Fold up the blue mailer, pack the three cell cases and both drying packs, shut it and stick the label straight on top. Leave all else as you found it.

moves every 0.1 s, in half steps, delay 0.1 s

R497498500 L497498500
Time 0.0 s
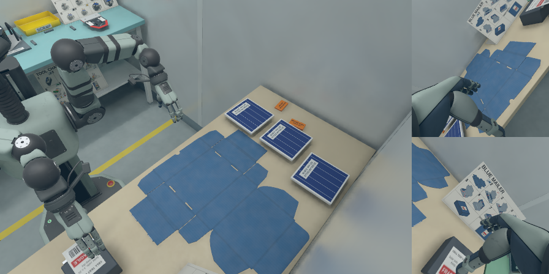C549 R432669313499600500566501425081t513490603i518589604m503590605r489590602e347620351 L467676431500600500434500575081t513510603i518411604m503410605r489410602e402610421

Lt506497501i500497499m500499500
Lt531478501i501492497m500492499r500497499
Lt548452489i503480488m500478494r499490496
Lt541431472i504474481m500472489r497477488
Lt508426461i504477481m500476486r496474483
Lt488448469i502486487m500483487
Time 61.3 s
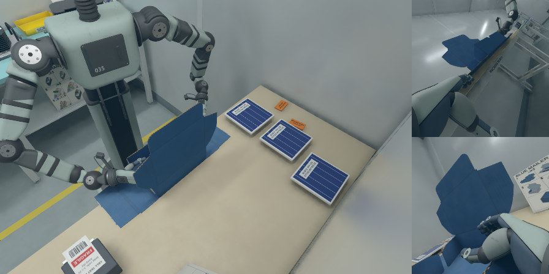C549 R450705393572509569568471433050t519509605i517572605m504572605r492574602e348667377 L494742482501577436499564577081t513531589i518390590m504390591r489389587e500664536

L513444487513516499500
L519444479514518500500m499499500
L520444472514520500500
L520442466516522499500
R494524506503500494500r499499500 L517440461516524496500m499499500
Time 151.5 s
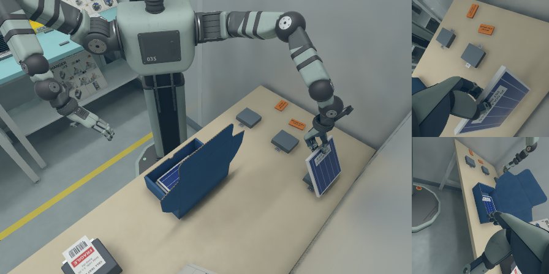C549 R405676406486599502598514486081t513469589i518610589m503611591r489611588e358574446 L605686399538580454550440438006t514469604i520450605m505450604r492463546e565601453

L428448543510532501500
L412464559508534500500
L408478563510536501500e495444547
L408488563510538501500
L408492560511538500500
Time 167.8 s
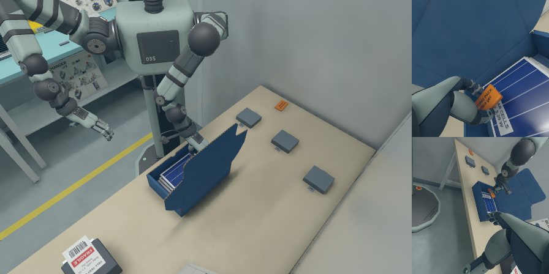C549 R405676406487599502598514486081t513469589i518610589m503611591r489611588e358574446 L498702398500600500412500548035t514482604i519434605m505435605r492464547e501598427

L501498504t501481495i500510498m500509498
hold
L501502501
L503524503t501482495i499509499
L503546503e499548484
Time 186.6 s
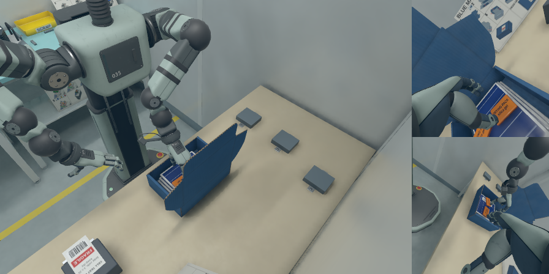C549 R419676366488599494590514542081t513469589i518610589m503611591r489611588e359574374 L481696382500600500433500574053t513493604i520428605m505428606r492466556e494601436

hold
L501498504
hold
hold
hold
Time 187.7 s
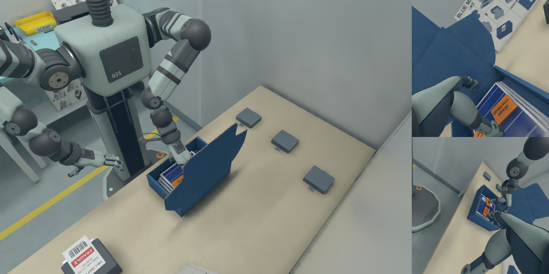C549 R419676366488599494590514542081t513469589i518610589m503611591r489611588e359574374 L481696382500600500433500574081t513514601i519406600m505410602r490457583e494601437

Lt501508492r502464493
Lm500497497r503485492
Lr501492495
R521484502501500496500 L507492518501514501500
R558462496503502489500 L519478545506542503500e569472559
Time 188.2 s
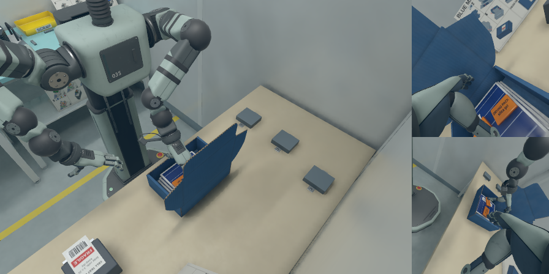C549 R419676366488599494590514542081t513469589i518610589m503611591r489611588e359574374 L481696382500600500433500574081t513531589i518390590m503390591r489391589e494601437

R585446495503502486500 L536468563508562503500e598464594
R593440498504502484500 L546468564507570501500
R591440495504502484500 L550468557506570503500
R588440492506502483500 L548466551506570503500
R588440489506502483500 L538468536490558501500
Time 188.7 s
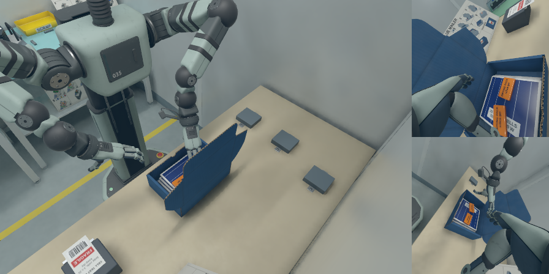C549 R438665364498600498591503540081t513469589i518610589m503611591r489611588e365573372 L489690395500600506474494596081t513531589i518390590m503390591r489390588e515593461

R588442489506502483500 L523476509465532501500
R591444492506502483500 L514482489448514504500e554568584
R591444492504502484500 L513484482442508507500
R595452491504504484500 L513484482439506507500
R598464488504504487500 L511486483438506505500
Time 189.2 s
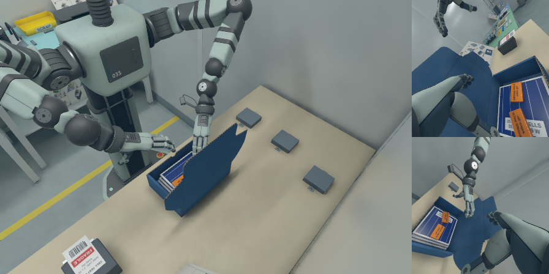C549 R465648361514599503592486538081t513469589i518610589m503611591r489611588e376573369 L496683396496596474510527596081t513531589i518390590m503390591r489390588e529604486

R599484487504504490500 L510490487452504502500
R599506487 L506496494476502501500
R586534499503498500500
R566562522500492506500
R537560529499492507500 L496498501
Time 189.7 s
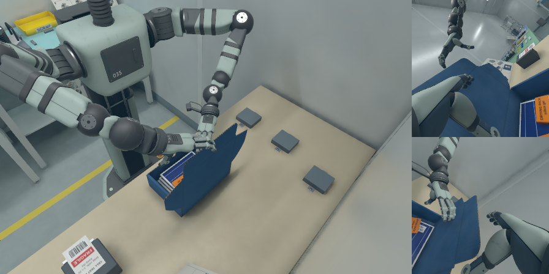C549 R493646358519598507591480535081t513469589i518610589m503611591r489611588e398579365 L498680392492582443511557581081t513531589i518390590m503390591r489390588e533619494

R514530520
hold
hold
hold
hold
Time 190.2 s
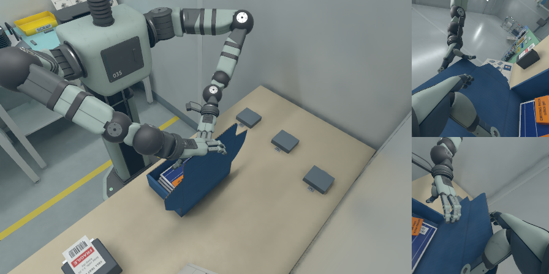C549 R498654362516599507591483539081t513469589i518610589m503611591r489611588e406582365 L498680392492582443511557581081t513531589i518390590m503390591r489390588e533619494

hold
R500500500 L499500499
hold
hold
L497498500
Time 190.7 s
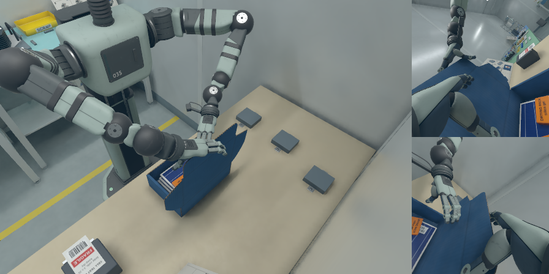C549 R498655362516599507591483539081t513469589i518610589m503611591r489611588e406582365 L498680392492582443511557581081t513531589i518390590m503390591r489390588e533619494

hold
R494498503
R480498505 L501500496
R466496511 L503500489
R464496518
R469496522 L497498497
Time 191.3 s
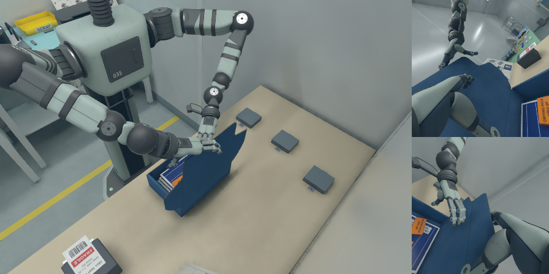C549 R493654363516598507591483539081t513469589i518610589m503611591r489611588e403581365 L499680390492582443511557581081t513531589i518390590m503390591r489390588e533619492

R476494521
R481492518499500501500 Lr500499500
R483494517499500504500
R480494517499500504500e489492506 Lr499498499
R477496520499500504500i502499501e487492504 L500500500500500500500r498498499
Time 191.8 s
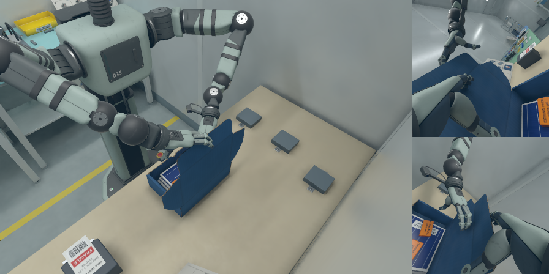C549 R488653368514599506591485538081t513469589i516611589m503611591r489611588e398577367 L499680390492582443512557581081t513531589i518390590m503390591r492390589e533619492

R477498520499498504500i503499501e490490507 Lr497498499
R477500520499498504500i504499501e493490507 L499502499r496498498
R477504520497498506500e494492506 L500506497r496497498
R479508521i505498502e496494504 L503508497r495497498
R479512521499498504500i506498502 L503508497
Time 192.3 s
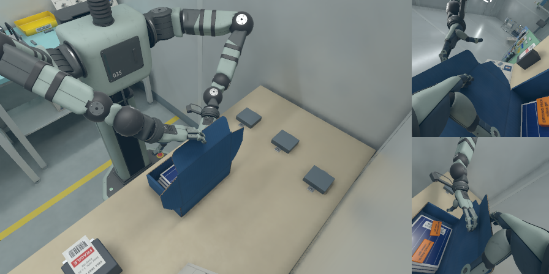C549 R483653373510599504592489538081t513469589i515611588m503611591r489611588e395574369 L498680390492581442512558580081t513531589i518390590m504389591r494390587e533620492

R479514518499498504500i506497502 L503508497r494498499
R481518518497496506500i507497503 L503510497
R483520517497496506500i507496503 L503514497r493499500
R484522515499498504500i508496504 L503516497r493500501
R487526513499498504500 L504518496r492501502
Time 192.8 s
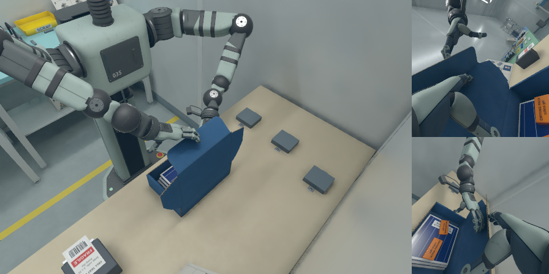C549 R479657376507600502592493538081t513469589i516611588m503611591r489611588e394572370 L498682390492581442513559580081t513531589i518390590m504389590r493386585e533622492

R489528511499496507500i507496503 L504518496r492503503
R490526510499496507500i506495503 L504516499
R491526508499496507500 L506518500r491504504
R494526506497498506500 L506522500r491504504
R496526504497498506500i503496503 L504524499r490504504
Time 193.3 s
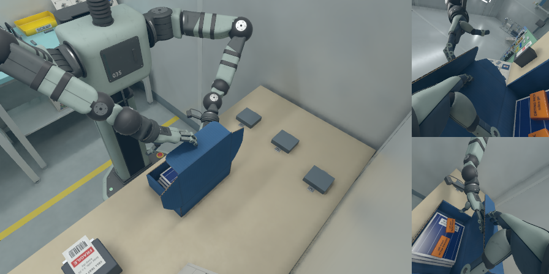C549 R476663378503600501592497538081t513469589i521610590m502612590r489611588e396573370 L498687390492581442513558580081t513531589i518390590m504389591r491387587e533624490

R497526503497498508500 L504524499r491504503
R500524500497498508500m502497502 L503524500r493503502
R501522499i497501500 L503524500
R501520499499498507500i495503498m502495504 L503520500r496502500
Rm502495504 Lr498501500
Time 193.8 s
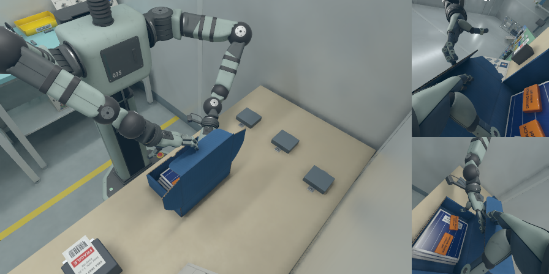C549 R477668378499600499592501539081t513469589i521608592m503613589r489613586e400574370 L498693390492581443512558581081t513531589i518390590m504389591r484390589e532628488

R497508500499500504500r501497502 L499502507504498501500r500500499
R497506500i499501499 L488490537514486511500
R493504504m499497501 L482478565525472523500r502499499e505466554
R469498528r500497503 L497470568534462529500r505498499
R443494545500506506500m498499500 L515470555538458533500
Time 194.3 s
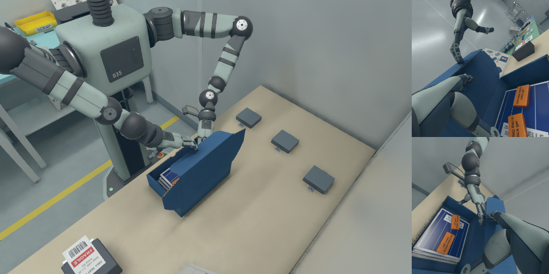C549 R476669379498600499592502539081t513469589i518610590m505609592r490612587e402574370 L497691399490588453494547588081t513531589i518390590m504389591r485390588e533625494

R432506525507528516500r500497502 L525470545539454534500
R432520494515552527500m499500500r500499501 L531468540539452534500
R444524466518562533500r499498502 L536468534539452534500r501500500
R464514452517566531500m500502499r499499501 L539470534541452536500
R478502446518566530500r499501499e501504501 L541468536539450537500
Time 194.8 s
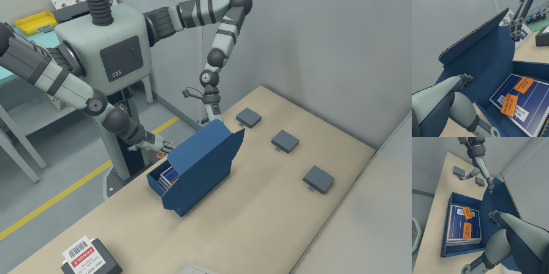C549 R459672380481597513598519503081t513469589i518610590m503609592r490610589e395570372 L505683412474594479446504584081t513531589i518390590m504389591r489389588e530604498

R482494445517566528500e504506499 L536466537538452536500
R488490445515566527500r500501499 L535466536538452536500
R493486442517566526500 L538466530539452537500
R496486442518566527500 L548468515538452538500
R499486442518566527500 L557466495535452538500
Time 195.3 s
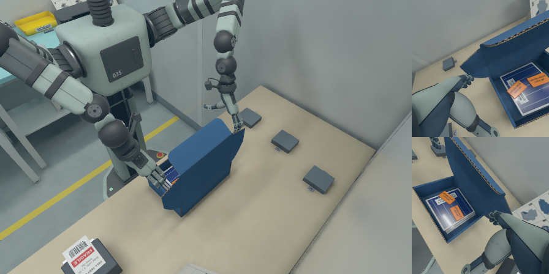C549 R456669365474586544575547453081t513469589i518610590m503611591r489611588e396571372 L515675422449586494422457545081t513531589i518390590m504389591r490389588e525591498

R506484441520566526500 L564464471532452538500
R515484441520566526500 L561464448529454538500
R534484441520566523500 L543464432527456541500
R554484444522566520500 L522464428522460543500
R571484464528564517500 L506474452511476528500
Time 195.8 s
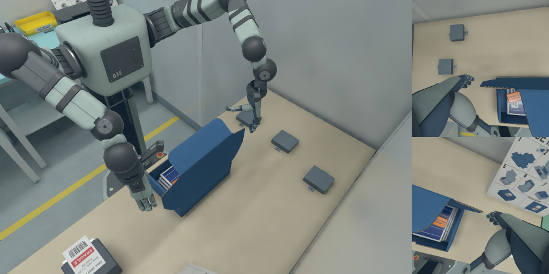C549 R463665349491570571521571432081t513469589i518610590m503611591r490611588e406577370 L529664409424563487437423495081t513531589i518390590m504389591r490389588e521590476

R575484485531558514500 L500488483
R548486503520536509500
L497496508
R499496504
hold
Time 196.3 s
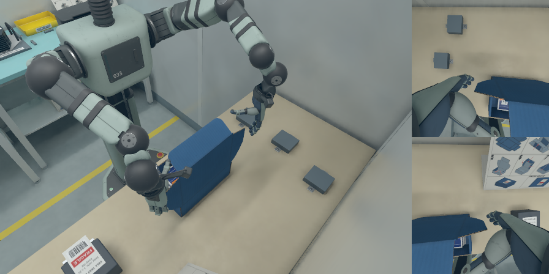C549 R476661347512557581492582443081t513469589i518610590m503611591r490611588e419588368 L530662405420557483444418489081t513531589i518390590m504389591r490389588e518592466

hold
hold
hold
L497498506
R497496506 L497498506
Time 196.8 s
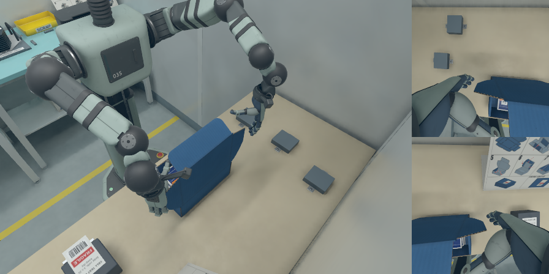C549 R476662346511557581492582443081t513469589i518610590m503611591r490611588e419589368 L530662404420557483444418489081t513531589i518390590m504389591r490389588e518592466

hold
L497500503
hold
hold
R498502513 L490500499
R500504523 L480500494
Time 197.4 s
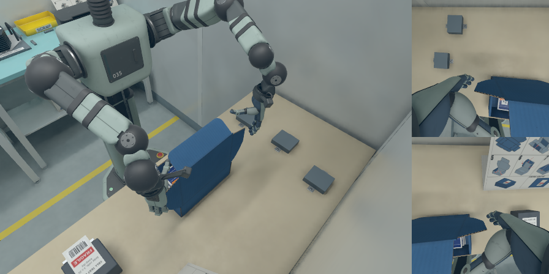C549 R476662346511557581492582443081t513469589i518610590m503611591r490611588e419589368 L530662405420557483444418489081t513531589i518390590m504389591r490389588e518592467

R504502521 L479500493
R504500518 L482500493
R491502523500502500500 L476502507
R476502529 L469502522
R473500532 L466500525
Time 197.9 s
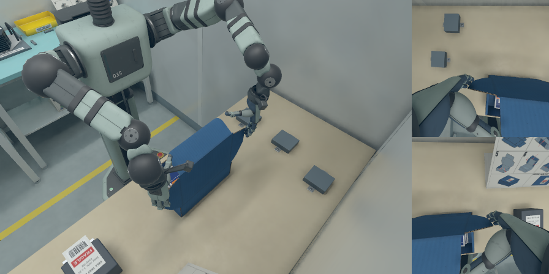C549 R477663351512557581492582443081t513469589i518610590m503611591r490611588e417587368 L525663403420557483444418489081t513531589i518390590m504389591r490389588e519592468

R479500530 L469502520
R491502523 L474502508
R498504518 L480502500m499501501
R504502518 L482502496
R505500520m499498501 L480502494501498501500m499502502
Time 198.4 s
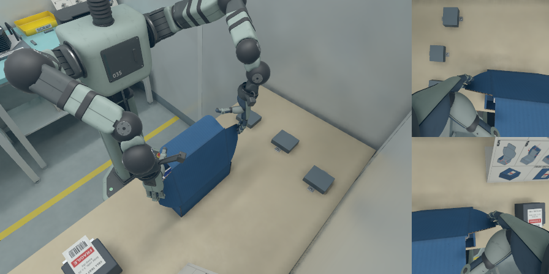C549 R473663358512557581492582443081t513469589i518610590m504612590r489612587e411584367 L518663407420558483443418489081t513531589i518390590m504388590r489389587e521591474

R501500521 L480500497
R497500520501502499500r504497502 L482500501499496501500m499504503e500498503
R496502518501508499500m499495503r504496503 L480500503497492503500r504504503
R494502520503512497500r505495504 L477502505497488503500m498506504
R497502525503516497500m498494504r505494504 L475502500497484503500m498507504r505505504
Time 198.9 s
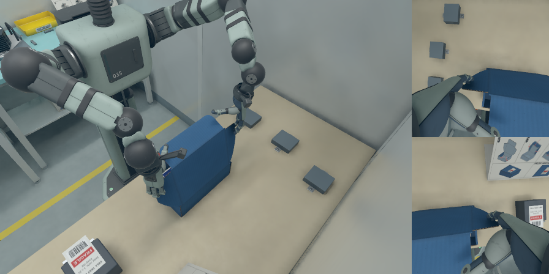C549 R473664361514558580489581443081t513469589i518610590m504614589r485614585e410583367 L515664407421558480444419485081t513531589i518390590m504385589r485386586e521590475

R503500528503522497500m498493504r506494504 L472500494497478503500m498508504
R514498526503528497500 L475498486499472501500r506505503
R524496521503534500500m497494504r507496502 L480496477500466503500m498507503r506503502
R532494516504536501500 L488494467501464504500m497506503r507501500
R540496509507536504500r507499500 L496496462504464507500
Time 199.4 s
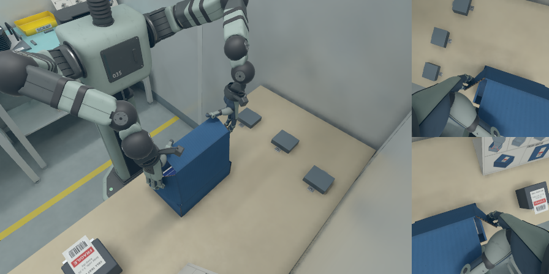C549 R476664366533558575476581447081t513469589i518610590m505611590r487608589e405583364 L510664404428558463449419473081t513531589i518390590m505389590r487392590e523592479

R544502502508534506500r508501499 L500502458507466510500r507498498
R542514500508532506500m496495503r508503498 L503514460508468509500r506497498
R524532504504524501500m499497501r501503499 L497530477503476503500m499503502r500497498
R503544509496514496500r498503498 L492544497494486494500r498498499
R487542515489508489500m499498501 L483544511489492489500m499502502r498498499
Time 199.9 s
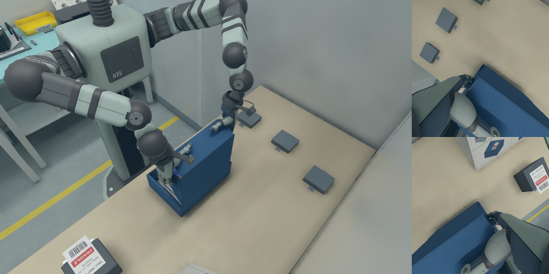C549 R486667367550557565458582461081t513469589i518610590m502609592r493609589e411588363 L511667394438558446463419455081t513531589i518390590m502392592r492391589e522596472

R480534522485504481500m500499501r498501499 L477534520482494484500m500501501r498499499
R474526528482502479500 L472526525478498480500
R471522531479502476500m501500501e452514480 L470522527476500476500m501500500
R471524528476500473500m501500500 L470522527476500476500t499500500
R473526527476500473500m501500500 L470526524476500476500m501500500
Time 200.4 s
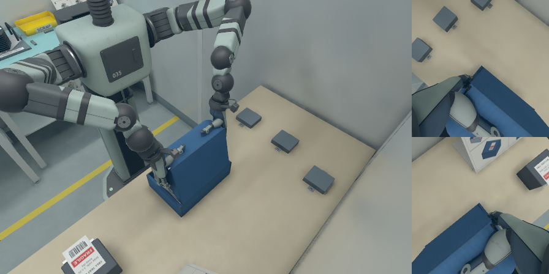C549 R481675371560558555467581451081t513469589i518610590m502609592r490611588e400591358 L506675398449558436453419465081t513531589i518390590m502392592r489389588e527600481

R473528527476500473500t499500500 L470528524475500474500m501500500e513526516
R474530525476500473500m502500500 L473528524475500474500i500501500m501500501
R476532524476500473500 L474532522475500474500m502500501
R477536522476500473500 L477534520475500474500
R479538521476498473500 L479536518475500474500i499501500
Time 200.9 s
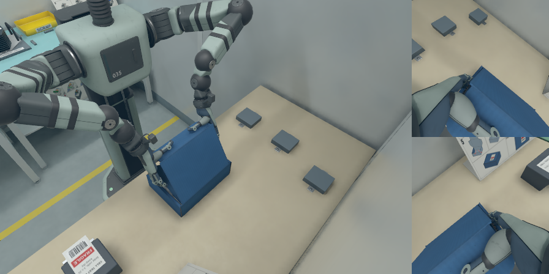C549 R474683378576551541489572432081t512469589i518610589m503610591r489611588e394597354 L498683405464551422432428484081t512531589i518389589m503389591r489389587e530606484

R480536520476498476500 L480534517476500476500
R486522511486500486500t500500499 L489520511486498486500t501500500m501501500
L496508504494498494500
R499502501499500499500i499499501m500499501 Li500501501
Lt500499500m500501501
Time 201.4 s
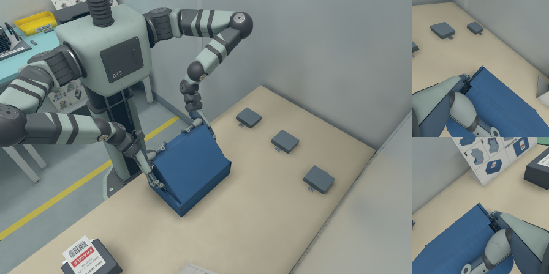C549 R470689382583543534500562422081t513469588i518611589m504611590r489611588e392609350 L495689408472544415421438494081t513531589i517390589m504389590r489389587e531616482

Rt501500500 L497498500m500502501
Ri500498501m500498502
Lm500502501
L500494506500502503500
Rt500500501m499498501 L510476530507502510500
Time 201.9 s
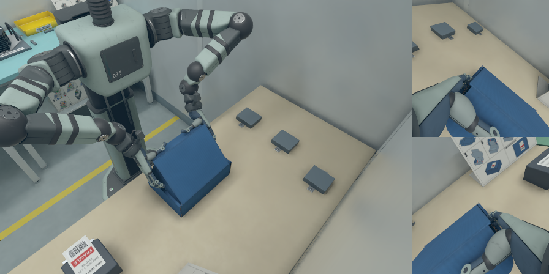C549 R470689382583544534499561421081t514469588i518610590m504611591r489611588e392609350 L495689408472544414421438494081t513531588i517390589m504389590r489389587e531616481

L522454545515502516500i500501502m499503502
Rt499500501 L537442512524500516500t500501500i500500501m499501500
Rt499500500 L547436462530500513500i500499500m500499500e482430496
Rt499500500 L543432430534500514500
Rt499500500 L528436422534500520500i500500499
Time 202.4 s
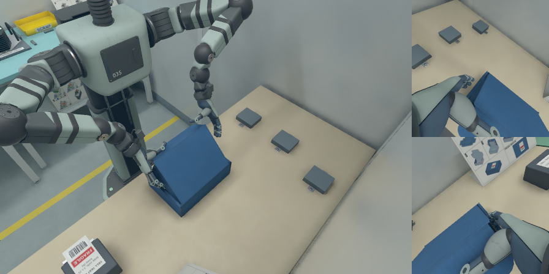C549 R470689382583544533500561421081t513469589i518610590m504611591r489611588e392609350 L502678410466554423429432484081t513531589i517390591m503390591r489389587e529602491

Ri499500501 L494450419532498527500
L460470419529498533500
Rt499500500 L436498429528496537500
R497496500503500500500 L428518447524496536500
R473470490511500509500i500499500 L449520477514498523500
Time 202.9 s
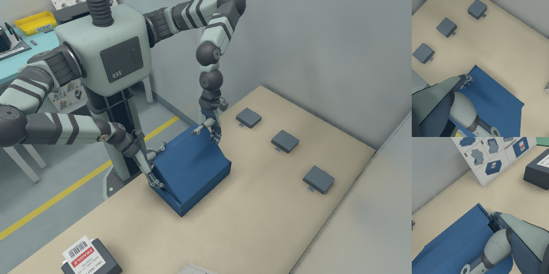C549 R470689382583544533500561421081t512469589i517610590m504611591r489611588e392609350 L498668389452563439449423461081t513531589i517390590m504389591r489389587e520594469

R452440480520498520500 L477512500
R472412480521498533500t501500499i501500499m500500499
R503396483521498544500m500501499 L496502510
R521390499519502548500e531396557 Lr497500501
R524396521522502545500
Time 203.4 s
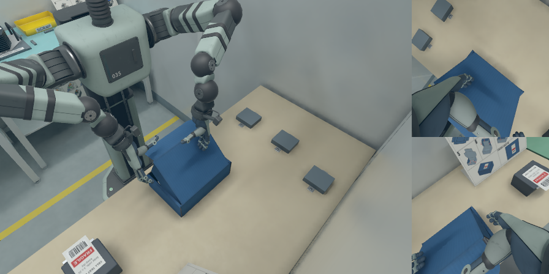C549 R464673377572556542485571431081t512469589i518609590m503610591r489611588e383588358 L491671386446562443457422456081t513531589i517390590m504389591r492389587e518596463

R528428557528502537500 Lr496499500
R533462588531504529500
R533492602532504521500 Lr496498499
R532508604534504517500
R530528599534504514500
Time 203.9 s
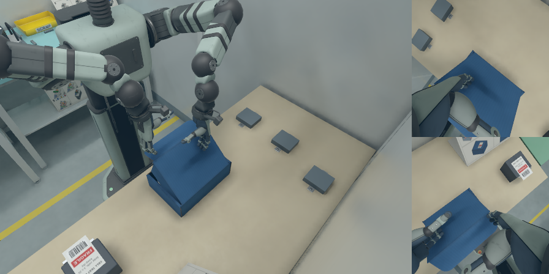C549 R471658393553564555459577451081t512469588i518610590m503610591r489611588e397576368 L491672386446562443457421456081t513531589i517390590m504389591r491390589e518596463

R529540587530504513500 Lr496498498
R518526552518502507500
R505508520 Lr496497498
hold
hold
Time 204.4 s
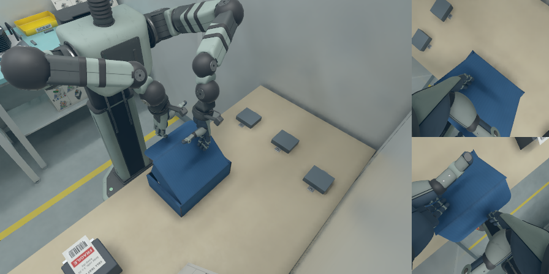C549 R477664411549556566450581469081t512469588i518610590m503610591r489611588e410582367 L491672386446562443457421456081t513531589i517390590m504389591r489390589e518596463

Lr497497498
hold
R497520506494500494500 L497504506
R493558510485500484500 L494514511500498503500
R493574510476500476500 L494516514r498498498
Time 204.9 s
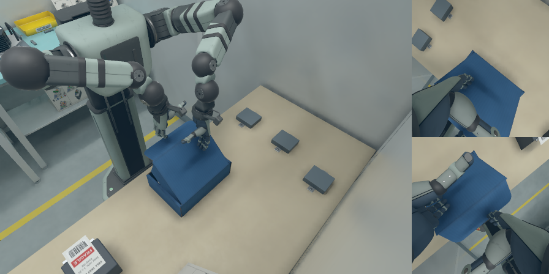C549 R477666411550556566452581467081t512469588i518610590m503610591r489611588e410583367 L491672387446562443457421456081t513531589i517390590m504389591r489389588e518596463

R497562506472500471500 L496510510
R501548501469500469500i501501500 L496506507r500499499
R503540497469500469500i502501500e535522505 L496506504r502501501
R503536497475500472500e537528506 L493512507r502502501
R499534501482502479500i504502500e535526507 L489518508r502502501
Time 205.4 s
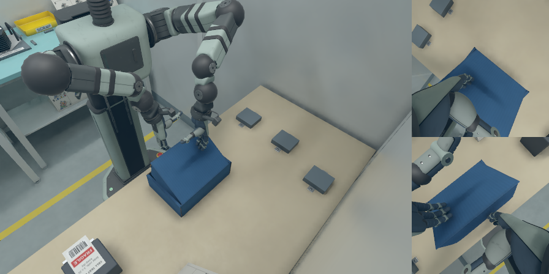C549 R477682412565556551473580446081t512469588i515609590m503610591r489611588e419588368 L490675389446561443458421455081t513531589i517390590m504389591r488387586e520598464

R496530504489500486500 L487524510r501501501
R494524506494500494500i505502499 L487526510
R494518506 L486528511
R491512508i506501499 L487530510500500500500e507526496
R493506507 L489530508r498500501
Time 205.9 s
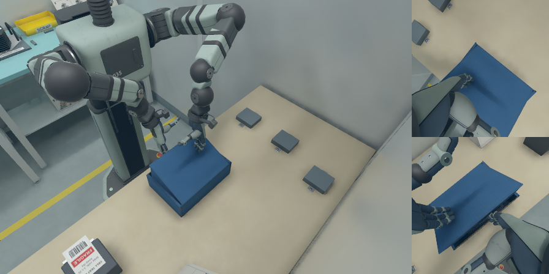C549 R476689413571554546480577439081t512469588i516611590m503610591r489611588e426593370 L487681391446561443458421455081t513531589i517390590m504389591r492389588e521601464

Ri506500500 L490530507r497500500
R490492501 L490528507
R476480504 L491528506r496499500
R465474484504502504500t500503504i503496504m500497503r500497503 L491528506m499500499r496499500
R455476452514508514500t500502502i499498501m500499500r500496503 L494526503r497499500
